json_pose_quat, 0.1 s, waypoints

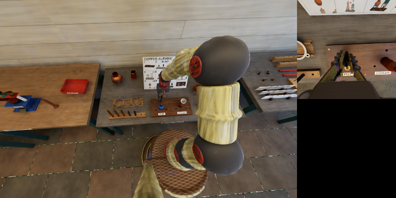R 459 54 93, 0 0 -100, 0 -100 0, 14. Base. Camera 40 188 872, 47 -3 -88, -6 -100 0
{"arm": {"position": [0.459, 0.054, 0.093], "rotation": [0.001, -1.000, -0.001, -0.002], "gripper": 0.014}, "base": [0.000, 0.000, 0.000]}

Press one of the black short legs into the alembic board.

{"arm": {"position": [0.458, 0.054, 0.090], "rotation": [-0.001, -1.000, 0.000, 0.000], "gripper": 0.000}, "base": [0.000, 0.001, 0.000]}
